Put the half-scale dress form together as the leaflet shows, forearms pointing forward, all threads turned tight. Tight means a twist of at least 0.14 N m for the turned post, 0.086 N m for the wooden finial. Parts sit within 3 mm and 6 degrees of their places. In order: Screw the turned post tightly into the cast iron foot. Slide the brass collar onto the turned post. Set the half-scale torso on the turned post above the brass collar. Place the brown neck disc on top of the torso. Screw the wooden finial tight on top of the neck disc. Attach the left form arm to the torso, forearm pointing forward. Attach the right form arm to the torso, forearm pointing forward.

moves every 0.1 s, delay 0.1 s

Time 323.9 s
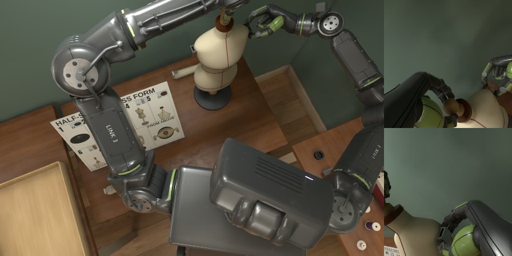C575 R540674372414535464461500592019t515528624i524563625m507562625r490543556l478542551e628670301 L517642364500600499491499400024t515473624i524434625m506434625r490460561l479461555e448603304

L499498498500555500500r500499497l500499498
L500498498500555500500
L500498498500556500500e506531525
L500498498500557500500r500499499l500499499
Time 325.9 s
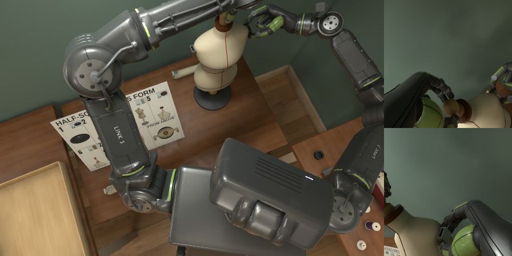C575 R540674372414535463461500592019t516528624i524563625m507562625r490543556l478542551e628670301 L517642364500600500536500407027t515475624i524433626m506432625r490460565l479461558e460598301

L500500498500474500500t501495499i499502499r500499499
L499499498500500500500t501491498i499504499m500502499r500500497l500500498
L497499498500523500500t501488497i499506498m500504498l501500497
L497499498500542500500r500500497e458503501
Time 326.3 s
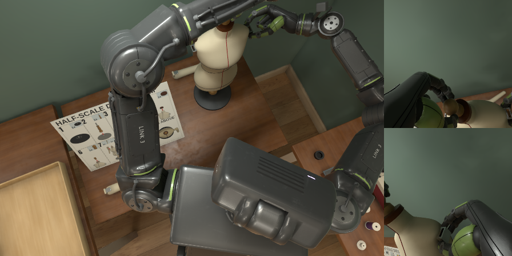C575 R540674372414534463461500592019t516528624i524563625m506562625r490543556l478542551e628670301 L518642364500600500567500426025t515474624i524433625m506433625r490460565l479461559e471597301

L498499498499554500500t501490498i499507499m500505499r500500497l501499497
L499498499500558500500i499507499r500500497e446520511
L499498499500558499500r500500497l500500498
L500499499499556499500m500504498r500500497l500500498e462532518
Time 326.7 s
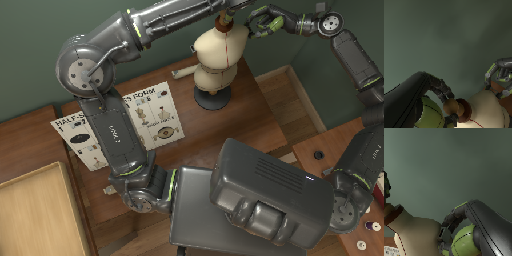C575 R540674372414535464461500592019t516528624i524563625m506562625r490543556l478542551e628670301 L517642364500600500500500400024t515473624i524434626m506434625r490460561l479460555e450602303

L500499499500555500500
L500498498500555500500r500499498l500499498
L500498498500555500500
L500499499500556500500e515528526
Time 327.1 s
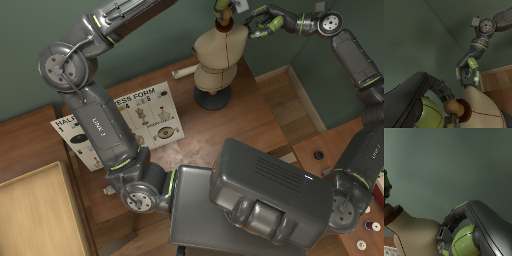C575 R540674372414535463461500592019t516528624i524563625m506562625r490543556l478542551e628670301 L517642364500600500426499433024t515474624i524434626m506434625r491460558l479460553e437616312

L500499499500556500500t500492498i499505499m500503499
L500499498500547500500t500497500i500502500m500501500
L501499497500534500500t500501500i500499500m500499500
L500499497500518500500t500503500i500497500m500497500
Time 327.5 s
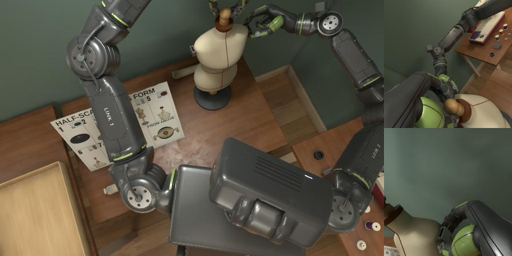C575 R540674372414535463461500592019t516528624i524563625m506562625r490543556l478542551e628670301 L517642364500600500400500505025t515474624i524433626m506434625r491459557l479460552e446626322

Lt500504500i500496500m500496500
hold
Lt500501500i500497500r500500502l500500502
L500499499501498500500m500499500r500502503l500502503
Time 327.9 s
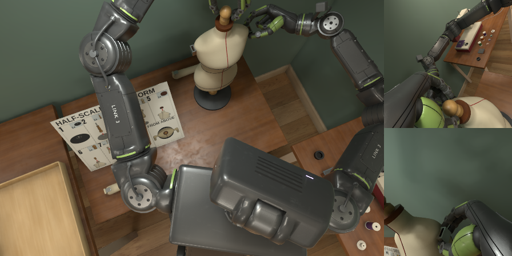C575 R540674372414535463461500592019t516528624i524563625m506562625r490543556l478542551e628670301 L517642364501600500402501521033t515478624i524429626m506430625r491459557l479460552e450628323

L500499499501488500500i500500499r500501505l500501505e491495496
L499499499500475500500
L498499499500460500500l500500503
L499499498500448500500r500500502e473480477
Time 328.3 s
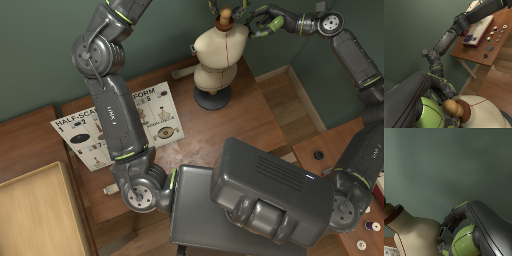C575 R540674372414534463461500592019t516528624i524563625m506562625r490543556l478542551e628670301 L517642364500600500400500502034t515478624i524429625m506429625r491460562l479461557e445626321

L500498498501444500500l500500502
L500498498501444499500r499500502
L501499499500445499500e509466477
L502499499500445499500r500499501
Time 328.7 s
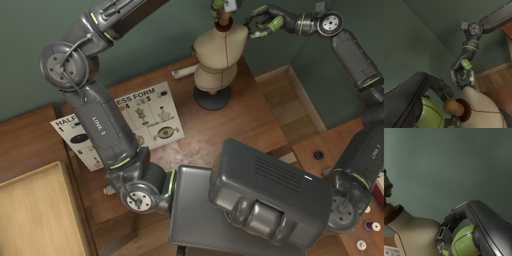C575 R539674372414535463461500592019t516528624i524563625m506562625r490543556l478542551e628670301 L517642364500600500429500430034t515478624i524429625m506429625r490460564l478461559e437615311

L501499499500444500500r500499501
L500499499500443500500t500496500i500502500m500504500e547471485
L500498499501442500500t500495500i500504500m500505500
L500499498501442500500t500495500m500505500e556492501
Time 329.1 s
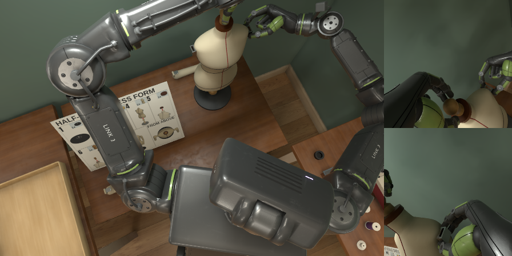C575 R540674372414534463461500592019t516528624i524563625m506562625r490543556l478542551e628670301 L517642364500600499505499400032t515477624i524429625m506430625r490460566l478461560e451601302

L501499498500451500500t500501500i500504500m500505500
L500500499499465500500t501498499i499500500m500501499
L499500498499490500500t501493499i499501500m500502499r500500499l501500499
L499500498500514500500t502489498i499502500m500502499r500500497l501500497
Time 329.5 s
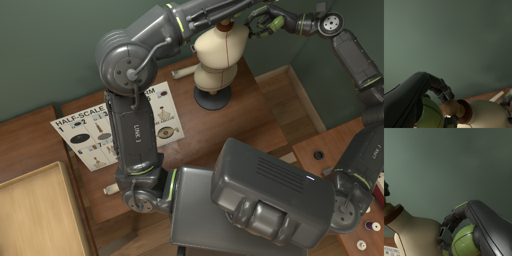C575 R540674372414534463461500592019t516528624i524563625m506562625r490543556l478542551e628670301 L518642364500600500569500428027t514476624i524433625m506435626r490460566l478461560e471599303

L497499498500536500500t501491498i500503499
L498499498499551500500i500505499m500504499r500500497l501500497e450508503
L498499498499556500500r500500497
L500499499500558500500m500505498l500500498
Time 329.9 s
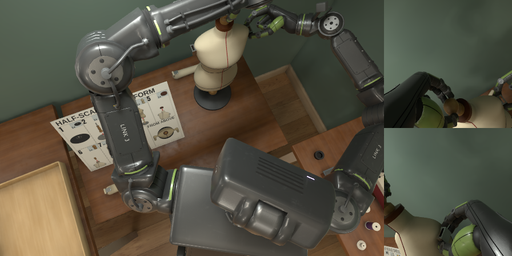C575 R540674372414535464461500592019t516528624i524563625m506562625r490543556l478542551e628670301 L517642364500600499530500405025t515473624i524432625m506434625r490460563l479461557e457600303

L500499499500557499500r500500497l500500498e458531515
L500499499500556500500t500491498l500500498
L500498498500555500500t500489498i499505499r500499497l500499498
L500499498500555500500m500505499l500499498e495532523
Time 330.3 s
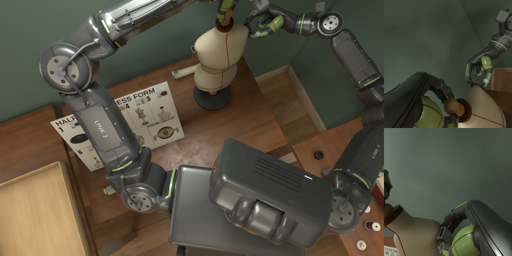C575 R540674372414535463461500592019t515528624i524563625m506562625r490543556l478542551e628670301 L517642364500600500448500415025t515473624i524433625m506435625r490460559l479461554e439612309

L499499499500556500500
L500499498500557500500t500489497r500499499l500499499
L501499498500550500500l500499499
L501499498500539500500e532508515
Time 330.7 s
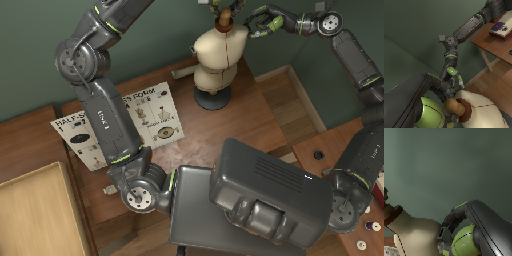C575 R539674372414535463461500592019t515528624i524563625m506562625r490543556l478542551e628670301 L517642364500600500402500481024t515473624i524433625m506434625r490459557l478459552e441625319

L500499497500517500500t500495499i500502499m500502499
L499499497501491500500t500501500i500499500m500499500r500501500l500501501
L498499498501468501500t500503500i500498500m500498500
L498499499500452501500t501504500i500496500m500496500e473484481
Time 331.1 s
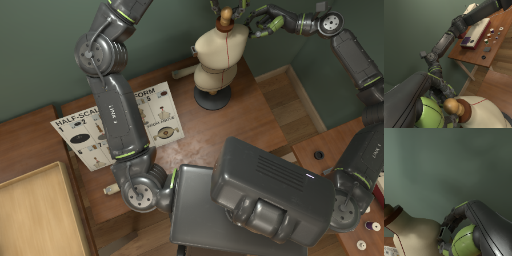C575 R540674372414534463461500592019t515528624i524563625m506562625r490543556l478542551e628670301 L518642364501600500400501508026t514474624i524432625m506433625r490459557l478459552e446627322

L499499499500444500500t501503500i500496500
L500499498501444499500i500498500
L501499499501445499500m500498500r500500503l501501502e503468477
L501498499500445500500i500501500m500499500l501501504
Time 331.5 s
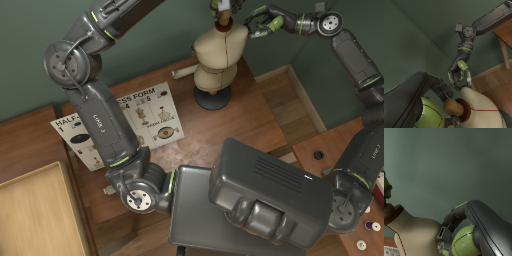C575 R539674372414535463461500592019t515528624i524563625m506562625r490543556l478542551e628670301 L517642364500600500423500436033t515477624i524428625m506430625r490459557l478460552e437618313

L501498499500444500500r499499505l500501503
L501499499501443500500r500500505l500500502e541468484
L500499499501442500500t500495500i500505500m500505500r500501505l500500504
L500499498500441500500l501500504e558482492
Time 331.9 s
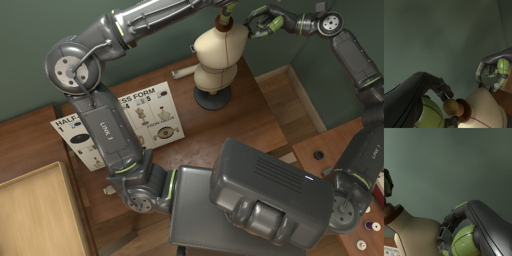C575 R540674372414535463461500592019t516528624i524563625m506562625r490543556l478542551e628670301 L517642364500600499496499400034t515478624i524429625m506429626r490459562l478461556e448604305

Rt500514496i499495499m500492497 L500499498500447500500i500505500m500506500r500500502
L500499498500459500500t500499500i500501500m500501500
L500500499500479500500t501494499i499502499m500502499r500500499l500500499
L499500499500504500500t502490498i499504499m500503498r500500497l500500497
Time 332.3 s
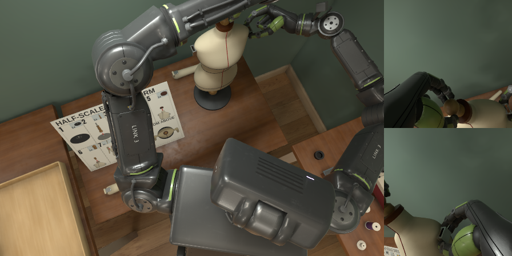C575 R540674372414534463461500592019t515528624i524563625m507562625r490543556l478542551e628670301 L518642364500600500566500425027t515475625i524433626m506434626r490460566l479461560e470599303

L497499498500528500500t502489497i499505499m500504498e473499499
L497499498500546500500t501489497i499507498m500505498r500500497l501499497
L498499498500555500500r500500497e447513506
L499498499499557500500r500500497l501499498
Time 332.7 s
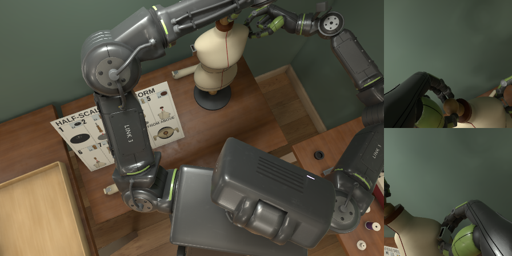C575 R540674372414535464461500592019t515528624i524563625m507562625r490543556l478542551e628670301 L517642364500600500538500407024t516473624i523433625m506434625r490460563l479460557e460599303

L500498499499557500500i500506499r500500497l500500498e455529515
L500498499500556500500
L500498498500556500500r500499497l500500498e476534519
L499498498500555500500
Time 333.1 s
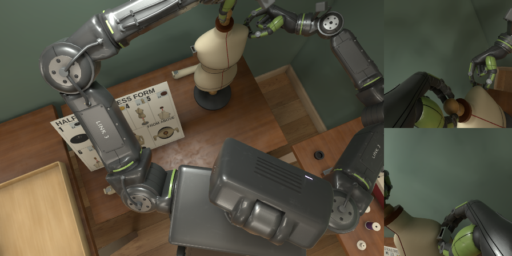C575 R540674372414535464461500592019t515528624i523563625m507562625r490543556l478542551e628670301 L517642364500600499455499411024t515473624i524433625m506434625r491460559l479460554e440611308

L499498498500555500500
L500499499500557500500r499499499l500499498e518527526
L501499499500555500500
L501498498500544500500
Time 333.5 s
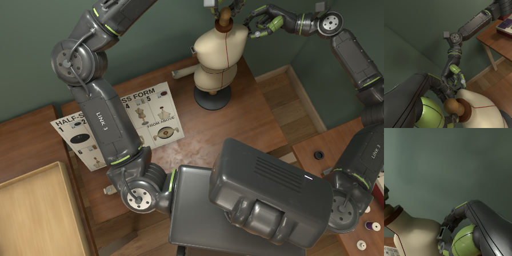C575 R539674372414535463461500592019t515528624i524563625m507562625r490543556l478542551e628670301 L517642364500600500404500473024t515473624i524433625m506434625r490459557l479459552e440624318

L500499497500527500500t500493498i499504499m500503499
L500499497500501500500t500498500i500501500m500501500l500500501
Rt502514497 L499498497501478500500t500502500i500498500m500498500e483493491
L497498498501460500500t501503500i500496500m500496500
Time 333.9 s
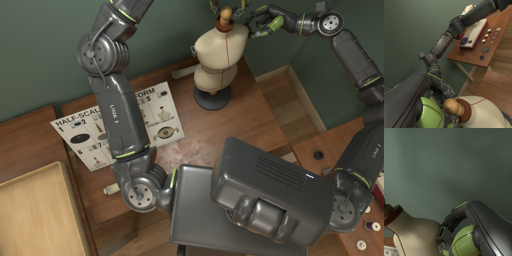C575 R540674372414534463461500592019t515528624i524563625m507563625r490543556l478542551e628670301 L518642364500600500401500511025t515474624i524433625m506434625r490458557l478459551e448628323

L498499499500448500500t501503500
L500499499500445500500e484473476
L501499499501445500500i500499500m500499500r500501501l501501501
L501499499501445500500m500499500r500501504l500500502
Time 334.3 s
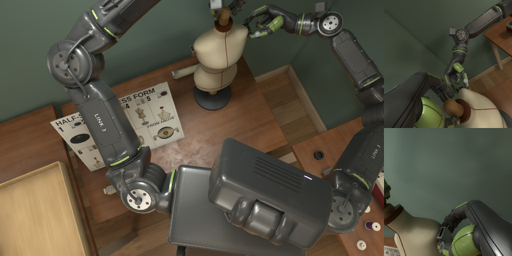C575 R539674372414535463461500592019t516528625i524563625m507563625r490543556l478542551e628670301 L517642364500600500417500445032t515477624i524429625m506430625r490458557l478459552e437619314

L501500499500444499500l501502503e523466480
L500499499500444499500m500499500l501501505
L500498499500445500500t500495500i500506500m500505500r500500506l501501506
L500499499500444500500m500505500e553478491
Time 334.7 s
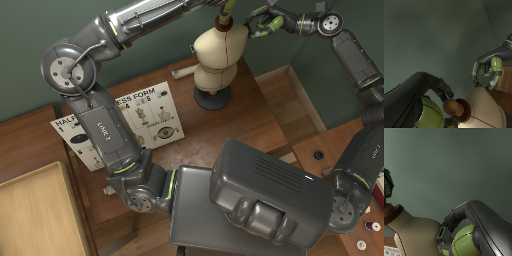C575 R540674372414534463461500592019t516528625i524563625m507563625r490543556l478542551e628670301 L517642364501600499484500401033t515477624i524429625m506429625r490459561l479461555e446605305

L500500499501448500500i500506500m500505500
L501499498501459500500t500499500i499501500m501500500
L500499498500471500500t501494499i499503499m500501499r500500499l500500499
L499499498500486500500t501490497i499505498m500503498r500500497l500500497
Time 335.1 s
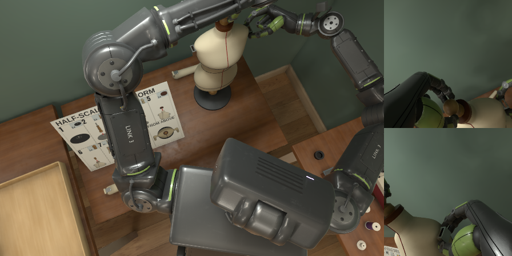C575 R540674372414534463461500592019t516528625i524563625m507563625r490543556l478542551e628670301 L518642364501600500556500417027t515475625i524434626m506433625r490459566l479461560e466598302

L498499498t502488497i499506498m499505498
L498499498500500500500r500500497l501500497
Li499507499m500505499r500500497
L499498499500504500500l501499498
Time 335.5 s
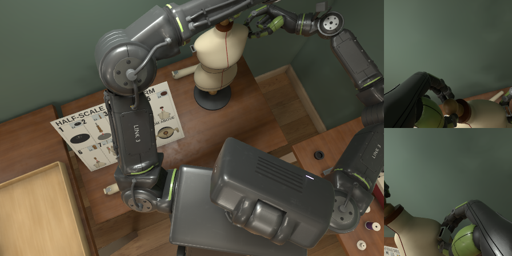C575 R540674372414534463461500592019t516528625i524563625m507563625r490543556l478542551e628670301 L517642364501600500566500425024t515473624i524434625m506433625r490460563l479461557e469598303

L499498499500514500500r500500497l500500498e489499499
L499499499499526500500
L498499498499541500500r500499497l500500498
L498499498500551500500e450514507
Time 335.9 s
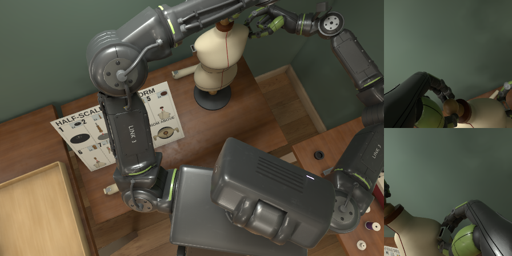C575 R540674372414534463461500592019t516528625i524563625m507563625r490543556l478542551e628670301 L518642364500600500549500413024t516473624i524434626m506434625r490460559l479460554e464598302

L498499499500554500500
L499499499500555500500t500489498r500499498l500499498e458528515
L499499499500555500500
L500498499499555500500
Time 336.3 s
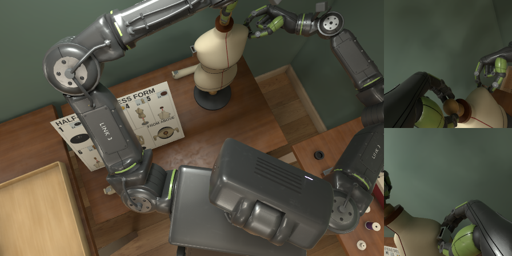C575 R540674372414535463461500592019t515528625i524563625m507563625r490543556l478542551e628670301 L517642364500600500472500404024t516474624i524434626m506434625r490459557l479460552e443607306

L500499499499556500500e491534523
L499499498500556500500
L500499498500556500500
L500499498500552500500
